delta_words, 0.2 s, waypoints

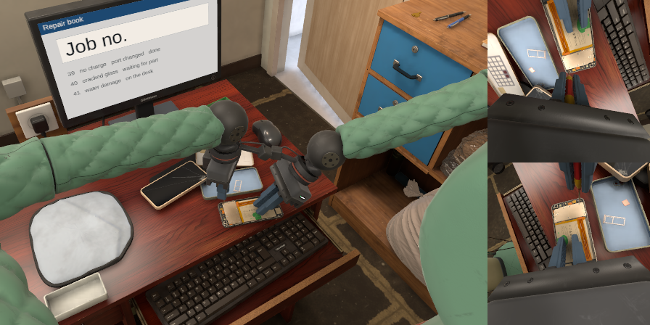R 72 803 649, -65 74 -18, -27 0 96, 13. L -17 765 661, -2 100 1, -26 0 -97, 13. Base. Camera 824, 3 71 70, 100 -4 0

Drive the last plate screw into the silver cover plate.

R right 1 down 6 tipright 1 L down 1 close 13 B500500500
